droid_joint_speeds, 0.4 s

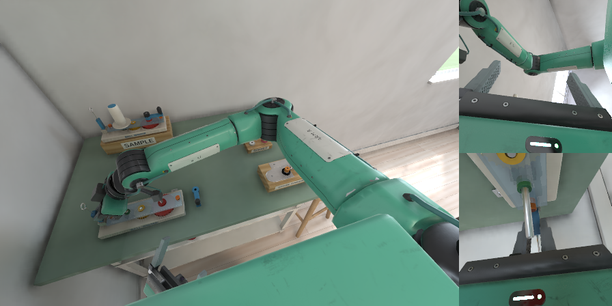R joints 81 3 -95 102 -111 42 15, 422 263 75, 0 71 -70, -100 -1 -1, 15. L joints -47 4 -18 127 145 -61 -136, 239 56 97, 48 -52 70, -80 -59 11, 110. Torso joints 576. Base. Head -17 48. Camera 128 -22 546, 64 -20 -74, -29 -96 0

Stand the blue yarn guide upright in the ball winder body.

[0.00, 0.00, 0.00, 0.00, 0.00, 0.00, 0.00, 0.73, 0.00, 0.00, 0.00, 0.00, 0.00, 0.00, 0.00, 0.00, 0.000, 0.000, 0.000, 0.000, 0.00, 0.00]
